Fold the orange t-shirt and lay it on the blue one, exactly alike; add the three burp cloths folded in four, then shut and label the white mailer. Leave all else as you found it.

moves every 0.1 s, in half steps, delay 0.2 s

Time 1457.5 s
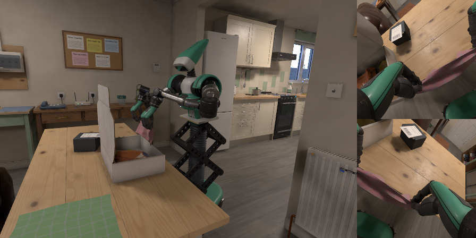C512 R430578592526597504416524452000t515541624i523552626m508550626r488547622l473549609e435557681 L453578547518597518587476542000t515463625i521450626m504450625r487453622l472451610e537537501

R490530497499500502500 L490530497
R487526494 L488526493499500502500
R479522488498500503500 L479522488498500503500
R473518483 L473518483498500503500e489502503
R470514484498500503500 L470516484498500503500e487500502
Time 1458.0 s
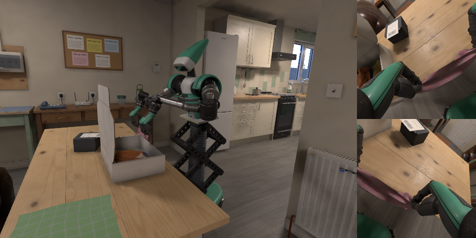C512 R427587590525597504415524452000t515541624i523552626m508550626r488547622l473549609e437559683 L451587546517597518588477542000t515463625i521450626m504450625r487453622l472451610e537540502

R469512486497500505500 L470514484497500505500
R472512485497500505500 L472510485497500505500
R473510483495500504500e505510491 L474510484497500505500
R473508486497500505500 L474510484499500506500
R475508487497500505500 L474508484497500505500
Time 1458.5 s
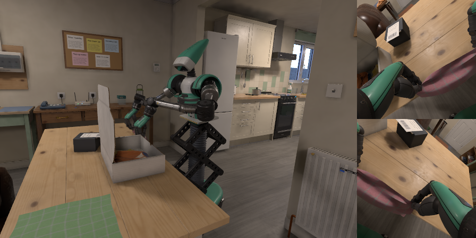C512 R419591586521598502415520451000t515541624i523552626m508550626r488547622l473549609e437560681 L442591541514598516588481543000t515463625i521450626m504450625r487453622l472451610e533541503

R475506487497500505500 L476506485
R475506487 L477506488498500503500
R478506489 L477506488
R480504490499500502500 L479504488
R480504490498500503500 L481502489499500502500
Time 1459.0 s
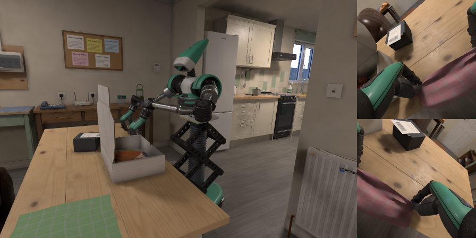C512 R412593582518598500414516451000t515541624i523552626m508550626r488547622l473549609e437561678 L435593538510599514589485543000t515463625i521450626m504450625r487453622l472451610e530543504

R482502491 L485502491
R491500495 L491502495
hold
hold
hold
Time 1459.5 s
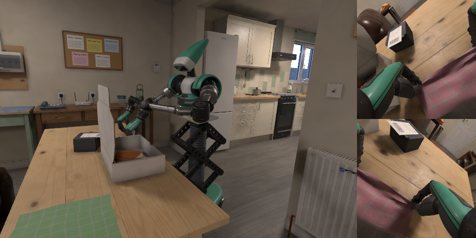C512 R407594580517599499414514451000t515541624i523551626m508550626r488547622l473549609e437560675 L431594535509599514589486543000t515463625i521450626m504450625r487453622l472451610e528544505

hold
hold
hold
hold
hold
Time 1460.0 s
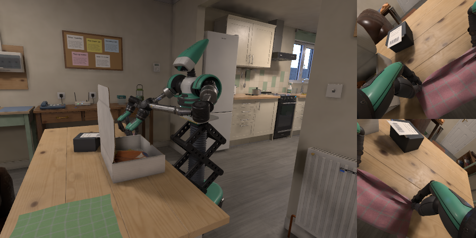C512 R408594580517599499414514451000t515541624i523551626m508550626r488547622l473549609e437560675 L431594535509599514589486543000t515463625i521450626m504450625r487453622l472451610e528544505

hold
hold
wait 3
R498500499t505536480i496477489l500501500 Lt505463480i498521490m501509495l500499500
Rt503523489i497488495m497495496r499507501l498506501 L498500499t503475489i499511495m500501498r499493501l499495500
R497498498t500499498i499507500m497510499r499518502l498515501 L497498498t501498497i500491500m499489500r499484501l499485501
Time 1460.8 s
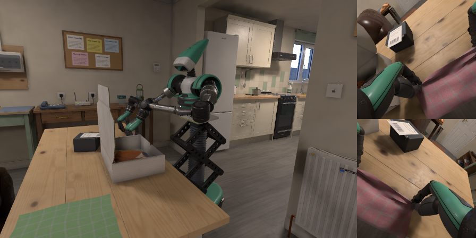C512 R408594580517599499414514451000t515541624i523551626m508550626r488547622l473549609e437560675 L431594536509599514589486543000t515463625i521450626m504450625r487453622l472451610e528544505

Rt500483500i499517499m497519499r499519500l499521500 L495496497t500512500i500482500m499483501r500481500l500482500
R496496500t500480500i500517498m499519500r501513499l500515500 L495496497t499520502i500481500m500486500l500484500
R495494497i500515499m499514500r501508498l501507499 L495496497t499517502m500489500r501491499l501492499
R493492496t500493500i500506500m500505500r501505499l501505499 L495494497t500507500i500495500r500494500l501494499
R495492497i500501500r500504500 L494492499r500496500
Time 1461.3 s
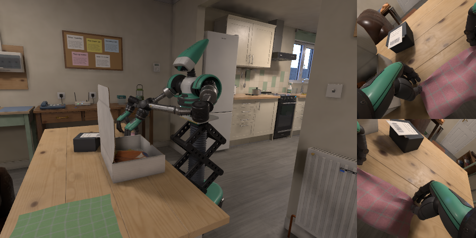C512 R407594580517599499414514451020t515530624i521565625m504566625r487565622l471568610e437560675 L430594535509599513589486543019t515469624i521435626m504435625r487435622l472434610e527544506

R497490498l501503500 L496488500
R498486499i500499500 L498484499
R502478501 L503478499
R504470500 L504470500
R507460504 L507460504
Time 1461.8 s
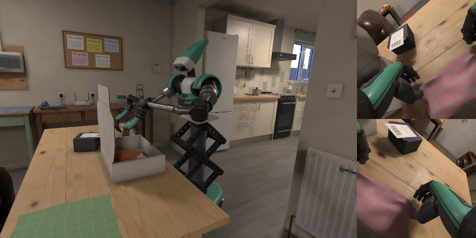C512 R405591579517599499414514451033t515523624i521570625m504571625r488570622l472573609e436559674 L429591534509599514589486543031t515476624i521430626m504430625r487429622l473428609e526543506

R509456505 L509456505
R505470503 L505470503
hold
hold
R500500500
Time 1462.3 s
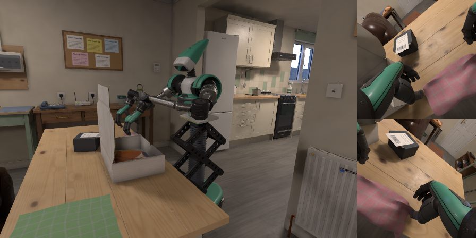C512 R407582580516599499414514451032t515523624i521570625m504571625r488570622l473572609e434557673 L430582535509599513589486543031t515476624i521430626m504430625r487429622l473428609e526540505

R503498502499500502500t500496500i500504500m500504500r500505500l500505500 L503500502499500502500t500503501i500497500m500497501r500497500l500497500
R512494507496500507500t500491500i500510500m500510500r500510500l500510500 L512496507496500507500t500509501i500492500m500491501r500492500l500491500e516492493
R521494515494498510500t500485500i500515500m500515500r500513500l500515500 L522494513494502513500t500514500i500486500m500486500r500487500l500487500
R528494519493498515500i500513500r500512500l501509500 L528490515493502515500t500514500i500486500m500486500r500487500l500487500
R530492520492498516500r500508500 L531494519491502515500r500491500
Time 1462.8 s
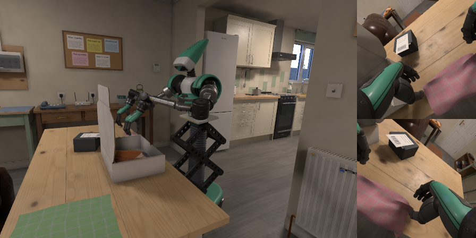C512 R407582580514599498414511451039t515520624i521574625m504574625r487575622l473577609e434557675 L431582536507599512589488543037t515479625i521427626m504427626r487426622l472425609e528539504

R530494520491498518500l500502500 L531494519490502517500m500496500
R529496522490498520500 L531496519489504519500l500499500
R530496520490496520500 L531496519490504520500
R531496519489496522500e512498545 L534498518489502522500
R531500519489496522500 L532498517488502523500
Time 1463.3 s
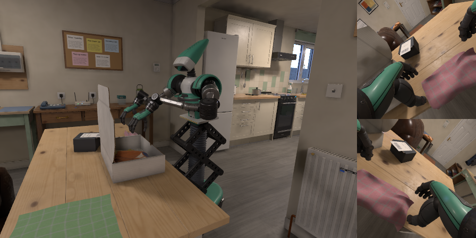C512 R415580585498600490414493449064t515508624i521587625m504586625r487587622l473589609e438559685 L439580540491600503591507541065t515493625i521413626m504414626r487413622l472412609e538539502

R529500518488498523500 L529500518487504522500
R527504517487498522500 L525504517487502522500
R527506514485498524500 L524506515487500525500
R525510513487500525500 L524508515487502525500
R523512512487500525500 L522510513487502525500
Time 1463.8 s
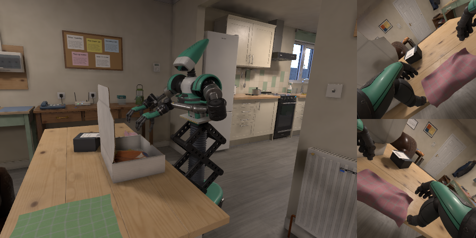C512 R422580590477595479420469449064t515507624i521587625m504586625r487587622l472589609e443560696 L446580544470595493588531537065t515493625i521413626m504414625r487413622l472411609e549540501

R522514511484500526500 L521516512486500527500
R520518510484500526500 L519518511486500527500
R518520509487498525500 L518518513484500526500
R516522508487498525500e520508517 L516520512484500526500e508520510
R516524508485500524500e519508514 L514522511487502525500
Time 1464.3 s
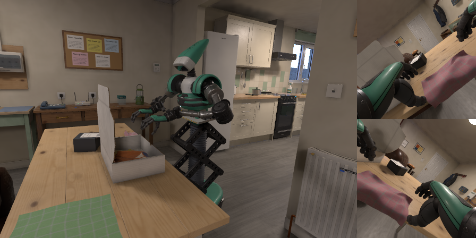C512 R427582592457585468429447454064t515507624i521587625m504586625r487587622l472589609e450563704 L451583547449585483579553532065t515493625i521413626m504414625r487413622l472411609e557544503

R516526508484500523500 L514526508490502524500
R515530507484498523500 L514532508492502525500
R512534507485498521500 L511534509490502524500
R509536505486498519500 L509536505491500523500
R507538504487498518500 L507538504492500521500
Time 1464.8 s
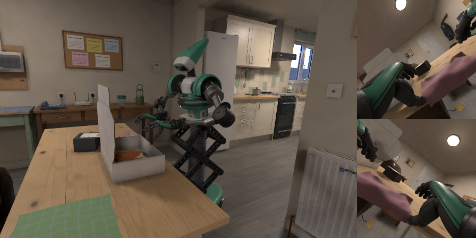C512 R431589594438566457446425462064t515507624i521587625m504586625r487587622l472589609e457565708 L455589549429566475562575523065t515493625i521413626m504414625r487413622l472411609e559550506

R503538502489498514500 L503536502494502517500
R500534500491500511500 L501536503494502513500
R498534499494500510500 L498534499497500510500
R498532499496500507500 L497532498498500508500
R498520499498500503500 L497520498
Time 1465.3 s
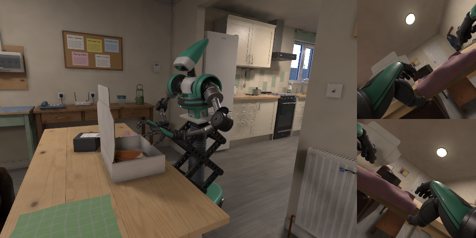C512 R433599595430551449459414471064t515507624i521587625m504586625r487587622l472589609e460570706 L456599550418550471547586517065t515493625i521413626m504414625r487413622l472411609e557558511

R498506499 L500506500499500502500
hold
hold
R492500498t500498500i500501500m500502500r500502500l500502499 L491500495t500503500i500496500m500496500r500496500l501499500
R484500495t500495500i500504500m500505500r500504500l500504499 L483500490t500504500r500495500l501498500
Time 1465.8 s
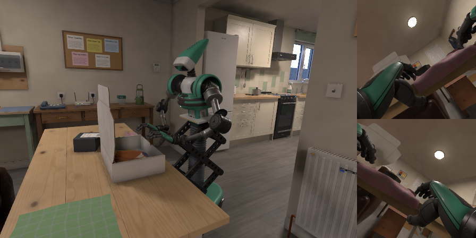C512 R432603594428547448462412473064t515507624i521587625m504586625r487587622l472589609e461571705 L455603550416546471544589516065t515493625i521413626m504414625r487413622l472411609e556561513

R477498491 L477500488
R476498490e486500489 L475500487l500497499
R474500489e487500487 L473502486
R474500489500502500500e490500489 L472502485
R474498489 L472500485498498499500
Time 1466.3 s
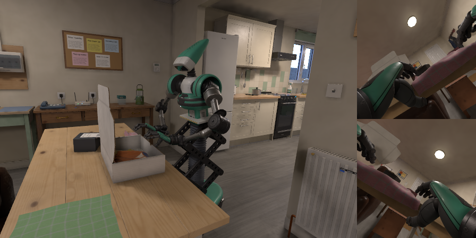C512 R428603593428547448462412473072t515503624i521590625m504590625r487591622l473590609e460571703 L452603548416547471544589516072t515497625i521410626m504410625r487409622l473410609e554562513

R476498490 L475502487e482500499
R478498489 L478502489
R482500491 L482500491
L489500495
hold
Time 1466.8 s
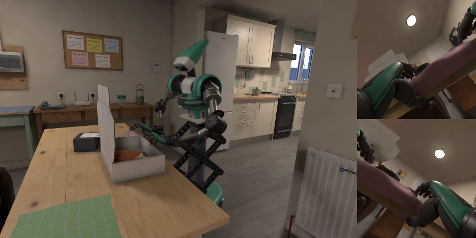C512 R421603590428547449462412473073t515503624i521590625m504591625r487591622l473591609e457571701 L444604544417547470544588515072t515497625i521410626m504410625r487409622l473407608e550562513

hold
hold
R500496500t500505500i500496500m500497500r500497500l500497501 L503496499503500499500t500499500i500501500m500503500r500502500l500502501
R500494500500498500500t500508500i500494500m500495500r500495500l500495501 L504494500t500497500i500503500m500505500r500505500l500505501
R502494501l500496500 L506492501
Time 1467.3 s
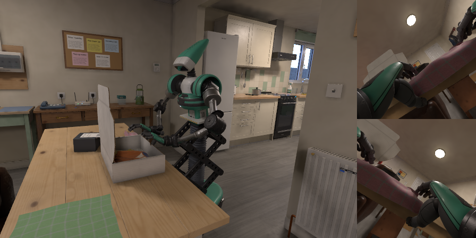C512 R420603589428547449462412473073t515503624i521590625m504591625r487591622l473591609e457571700 L442604544417547470544588516072t515497625i521410626m504410625r487409622l473407608e549562513

R503496502t500506500i500494500m500495500r500495500l500498499 L505492503t500497500i500504500m500505500r500505500l500505501
R505496503t500505500i500494500m500495500r500495500l499502499 L507494504t500497500i500504500m500505500r500505500l500506500
R505498503t500505500m500495500r500495500l499503498 L509496505t500497500m500505500r500505500
R507498504t500505500i500495500m500495500r500495500l499508498 L510496506t500497500i500504500m500505500r500505500l500504500
R507500504i500495500m500495500r500495500 L512496507t500497500i500504500m500505500r500505500l500505500
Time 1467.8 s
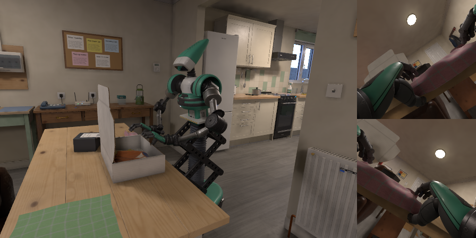C512 R420602590429547448462412473055t515513624i521581625m504583625r487583622l474582611e457571701 L444602544417547470544588517062t515493625i521415626m504417626r487416622l473416609e550561512

R507500504t500504500i500495500m500496500r500495500 L514496508t500497500i500504500m500505500r500505500l500505500
R509498505i500495500m500496500r500495500 L515496507t500496500i500504500m500505500r500505500
R511494505t500504500i500495500m500496500r500495500 L515494507t500496500i500505500m500505500r500505500l500504500
R513492506i500495500m500496500r500495500 L514494508t500496500i500505500m500505500r500505500l500505500
R512490507t500503500i500496500m500496500r500495500 L514492508t500495500i500506500m500505500r500506500
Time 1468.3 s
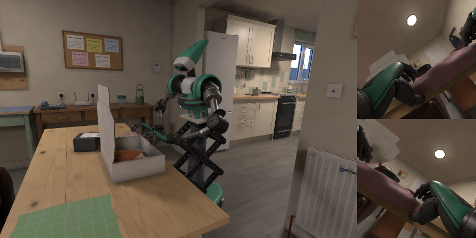C512 R422602591428547448462412473042t515518624i521574625m504577625r487576622l473590609e457571702 L447601546417548470545588516051t515489625i521420626m504425626r487423622l473423609e552561512

R512490507t500503500i500496500m500496500r500495500 L512492507t500495500i500506500m500506500r500506500l500505500
R510490506i500496500m500496500r500495500 L510492506t500495500i500506500m500505500r500506500l500505500
R509492505t500503500i500496500m500496500r500495500 L509492505t500495500i500506500m500506500r500506500l500505500
R507492504i500495500m500496500r500495500 L509492505t500494500i500506500m500506500r500506500l500505500
R506492501t500503500i500496500m500496500r500495500 L507492504t500494500i500506500m500506500r500506500l500505500
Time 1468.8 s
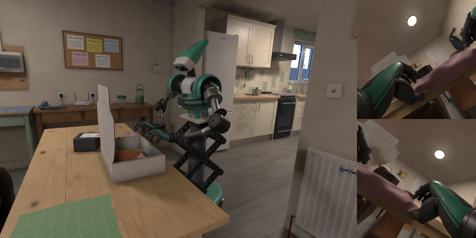C512 R426599592428547448462412473032t515522624i521567625m504570625r488568622l473590609e458570704 L451599548417547470544588516036t515482625i521429626m504433626r487432622l473430609e555560512

R503492502i500495500m500496500r500495500 L505492503t500494500i500506500m500506500r500506500l500505500
R502494501t500503500i500495500m500496500r500495500 L502492501t500494500i500507500m500506500r500506500l500505500
R500494500t500503500i500495500m500496500r500495500 L502494501t500493500i500507500m500506500r500506500l500505500
Ri500495500m500496500r500495500 L500496500t500493500i500507500m500506500r500506500l500505500
R498498499t499503500i500495500m500496500r500495500 L501498498t500494500i500507500m500506500r500506500l500505500
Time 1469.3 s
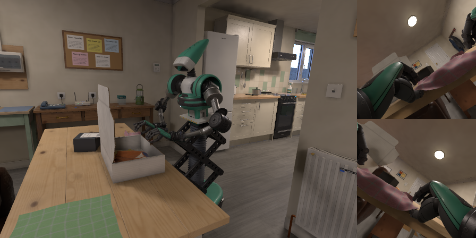C512 R427597593428547448462412473022t515526624i521560625m504564625r488561622l473590609e458569705 L452597549417547470544588516018t515474625i521439626m504442626r487441622l473438609e556559511

Rt499503500i500495500m500496500r500495500 L501498498t500493499i500507499m500506499r500506500l500505500
R498500499t500503500i500495500m500496500r500494500 Lt500494499i500507499m500506499r500506500l500505500
R500502500t500503501i500495500m500496501r500494500 Lt500494500i500507499m500505500r500506499l500505500
R502504501t500503500i500494499m500496500r500494500 Lt500496500l500505500
R502504501t500504500i500494499m500495500r500495500 L502502501t500495500i500504499l500505500
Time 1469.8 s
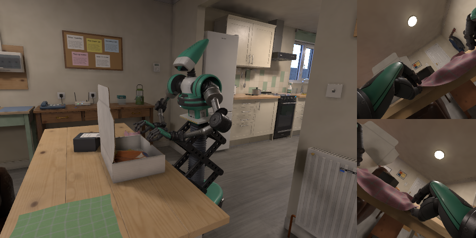C512 R426597593428547448462412473011t515530624i521553626m504558625r488553622l472590609e458569705 L452597549417547470544588516000t515464624i521449625m504451625r487450622l472445609e556559511

R502502501t500505500m500494500 Lt500493500
Lt500496499m500501499
Rt500505500m500495500 Lt502482493i498510496m501505497
Rt500506500m500495500 Lt504469485i497518492m501509495
Rt500507500 Lt505460478i497523488m501511493
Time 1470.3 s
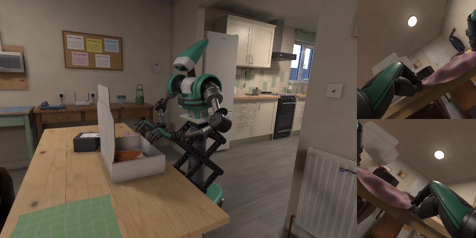C512 R427598593428547448462412473001t515533625i521547625m504551626r488547622l472590609e459569705 L452597549417547470544588516000t515463626i522450626m504452626r487453621l472451609e556559511

Rt501510497i499495498m500497498
Rt503526490i498488495m500493496l500499500 Lt505463480
Rt505538481i497481490m501488493
Rt506542478i497479489l500498501
Rl500497501
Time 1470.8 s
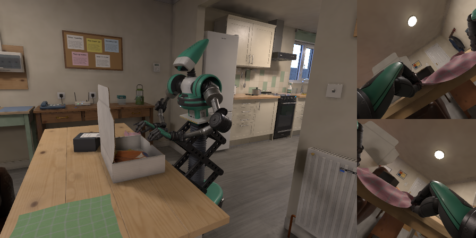C512 R427598593428547448462412473000t514535625i521548625m504548625r488547622l472589609e458569705 L452597549417547470544588516000t515459624i521451625m506455625r487453621l472451609e556559511

Rt507536480
Rl500499500
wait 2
R500488500l500499500 L498488499
R500476500 L497476498
R500468500 L495470497500502500500
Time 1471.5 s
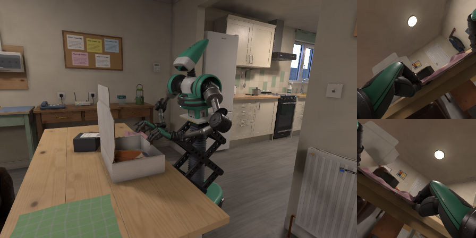C512 R427598593428547448462412473000t512541624i521547624m503546625r488547622l472587610e458569705 L452597549417547470544588516000t515459624i521451625m506455625r487453621l472451609e556559511

R497466501 L493468496499502502500
R497462501 L493464496e497484489
R498460499499502502500 L493462496499500502500e497482489
R497458498498502503500 L493458496498500503500
R493456496497500505500 L493456496499500506500
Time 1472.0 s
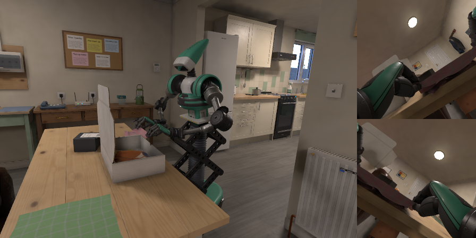C512 R426590593429547448462412472000t512541624i521547624m503546625r488547622l472586610e457567707 L451590548417547471544588516000t515459624i521451625m506455625r487453621l472451609e557556509

R491454495497500505500e486488501 L493454496499500506500
R491452495495500504500 L490452497499500506500
R491454495495500504500 L493454496497500505500
R493454496497500505500 L495454497497500505500
R495454497497500505500 L497452498499500506500
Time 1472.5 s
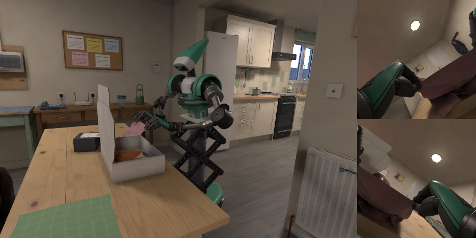C512 R424577592426543448465410475000t512541624i521547624m503546625r488547622l472586610e455565707 L449577547415543470540590515000t515459624i521451625m506455624r487453621l472451609e557552507

R497456498497500505500 L497456498499500506500
R498456499497500505500 L497458498499500506500
R498458499496500502500 L498458499497500505500
R498462499496500502500 L500462500498500503500
R499464502497500505500e488490500 L500464500500500504500
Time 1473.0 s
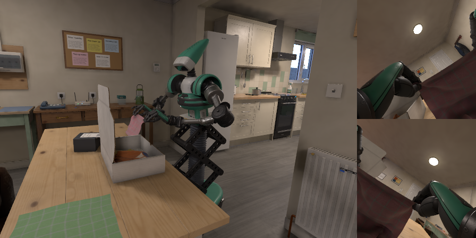C512 R423565591425538446469408478000t512541624i521547624m503546625r488547622l472586610e453563707 L447565546413538469536593513000t515459624i521451625m506455624r487453621l472451609e558549505

R500468500 L498468499500500504500
R500474500498500503500 L500474500498500503500e497488493
R500484500 L500484500
hold
hold
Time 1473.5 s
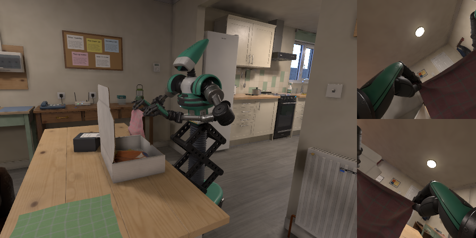C512 R423556591424535445472406480000t512541624i521547624m503546625r488547622l472586610e451561707 L447556546412535469533594511000t515459624i521451625m506455624r487453621l472451609e558546504

hold
hold
hold
hold
hold
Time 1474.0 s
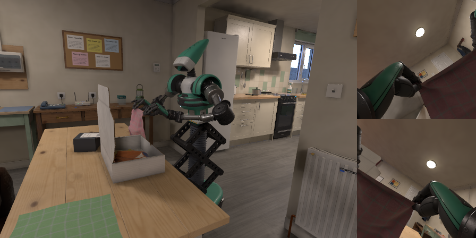C512 R423555591423534445472406480000t512541624i521547624m503546625r488547622l472586610e451561707 L447555546411534469532594511000t515459624i521451625m506455624r487453621l472451609e557546504

R493504496501500498500 L493504496
R485510491 L485510491501500498500
R479514488501500498500 L478514489502500497500
R477516488502500497500 L477516488502500497500
R477518488503500495500 L477518488502500497500
R475520487503500495500 L476522485503500495500
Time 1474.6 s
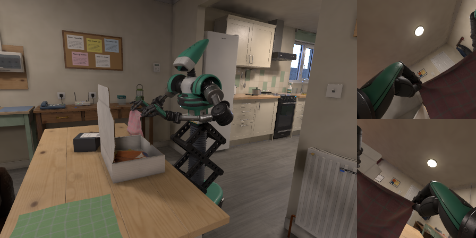C512 R419558589424536446471407479000t512541624i521547624m503546625r488547622l472586610e450562706 L444558544412536469534593512000t515459624i521451625m506455624r487453621l472451609e556546504

R473524486503500495500 L474524484501500494500
R473526486505500496500 L473526486501500494500
R473526486505500496500 L473526486503500495500
R474526484503500495500 L473526486503500495500
R474526484503500495500 L475528487502500492500
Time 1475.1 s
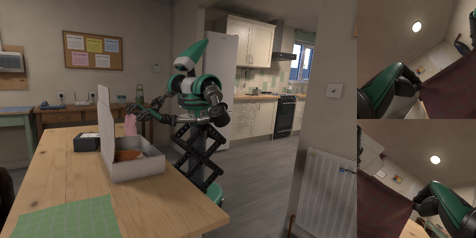C512 R412564586426541447467409476000t512541624i521547624m503546625r488547622l472586610e449563703 L436564540414541470539591514000t515459624i521451625m506455624r487453621l472451609e552549505

R475528487503500495500e491498488 L476528485502500492500
R477528488503500495500e491498488 L476526485
R477526488505500496500 L477524488500500496500
R478524489505500496500 L478524489501500494500
R480520490502500497500 L481522489
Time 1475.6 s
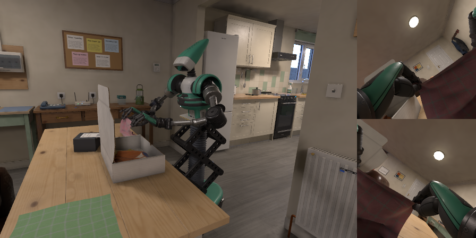C512 R405572582428546448462411473000t512541624i521547624m503546625r488547622l472586610e448564699 L429572536416546471543589516000t515459624i521451625m506455624r487453621l472451609e548551506

R485518491502500497500 L485520491502500497500e486502501
R486516492502500497500 L488516493502500497500
R491510495 L491508495
R498502499
hold
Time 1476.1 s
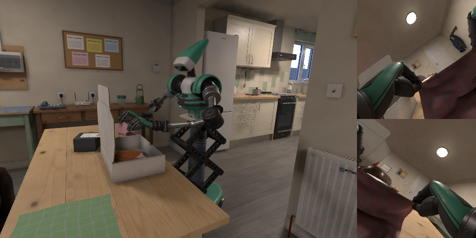C512 R400578579430550450459413471000t512541624i521547624m503546625r488547622l472586610e447565696 L425578534418550471547587517000t515458624i521450625m506454625r487453621l472451609e545553507

hold
L502500501
hold
R497496498 L498496499
R491486495 L491486495
R486478492 L484478492
R482474491 L482474491
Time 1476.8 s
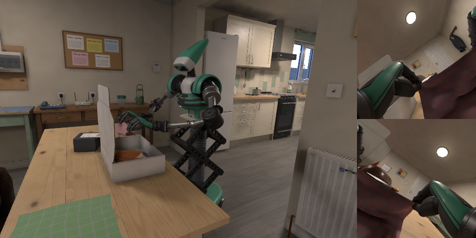C512 R400578579430550450459413471000t512541624i521547624m503546625r488547622l472586610e447565696 L425578534418550471547587517000t515458624i521450625m506454625r487453621l472451609e545553507

R480472490 L483472490
R480468490 L483470490498500499500
R482468491500498500500 L482468491
R480464490 L480464490
R480462490e483484490 L480462490
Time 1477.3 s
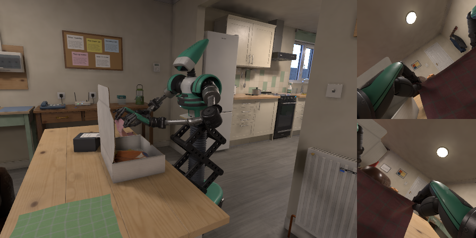C512 R395571577430550450459413471000t512541624i521547624m503546625r488547622l472586610e444564694 L420571531418550471547587517000t515458624i521450625m506454625r487453621l472451609e543551506

R481462489e481482489 L481462489501498498500
R481460489 L481460489
R480456490 L480456490500500500500e485480493
R482454491 L480454490
R485452491 L485452491
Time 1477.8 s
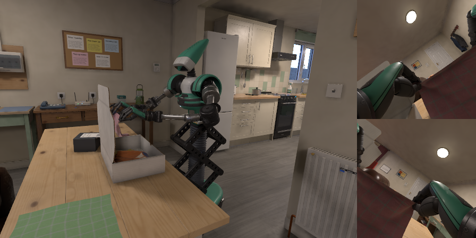C512 R390561574430550449459413471000t512541624i521547624m503546625r488547622l472586610e440560691 L414561529419551471548586517000t515458624i521450625m506454625r487453621l472451609e539548505

R490452494 L490454494
R498454499 L498456499
R509472505 L509472505
R521508512 L523506512
R530538516e512510519 L530536516
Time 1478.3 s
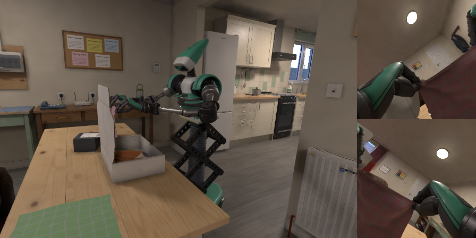C512 R386548572430550449459413471000t512541624i521547624m503546625r488547622l472586610e437556689 L411548527419551471548586517000t515458624i521450625m506454625r487453621l472451609e537543503

R530548516 L528548515
R525550513 L525550513e515512502
R523550512 L524550515e512510503
R524550515 L524550515
R524548515 L525548513
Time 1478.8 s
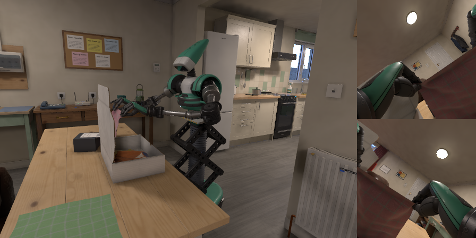C512 R393557575430550449460413471000t512541624i521547624m503546625r488547622l472586610e440558693 L418556530419550471547586517000t515458624i521450625m506454625r487453621l472451609e541546503

R525548513 L525550513
R527548514 L525548513499500502500
R527548514499500502500 L527546514
R527546514e514508511 L526544516
R528544515 L527544514499500502500
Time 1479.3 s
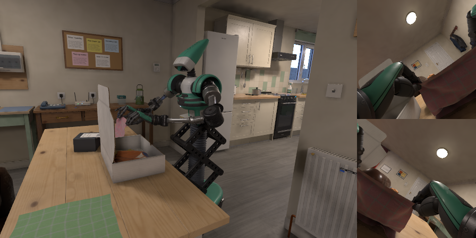C512 R400570579430550449460413471000t512541624i521547624m503546625r488547622l472586610e445563697 L424570534419550470547587517000t515458624i521450625m506454624r487453621l472451609e545550505

R527540517499500502500 L528542515
R527540517 L529540518
R528538515 L530536516499500502500e507508504
R530536516 L530536516
R530532516499500502500 L528534515
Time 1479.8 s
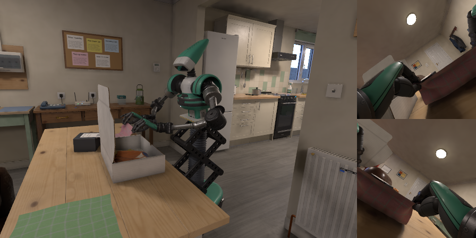C512 R407582583429548448461412472000t512541624i521547624m503546625r488547622l472586610e450566700 L432582538418549470546587516000t515458624i521450625m506454624r487453621l472451609e549554507

R529530518 L529530518
R529528518 L529526518501500503500
R528524515 L530524516
R528522515 L528522515500500500500
R528520515e508502507 L528520515
